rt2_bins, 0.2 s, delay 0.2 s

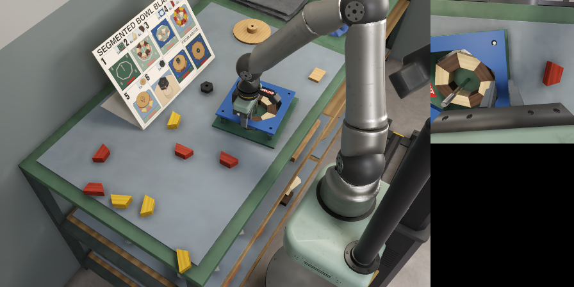R 411 -75 78, 0 1 -100, -13 99 1, 23. Camera -18 739 1162, 34 -50 -80, -84 -55 -1

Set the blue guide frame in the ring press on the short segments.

0 128 128 126 127 129 128 252
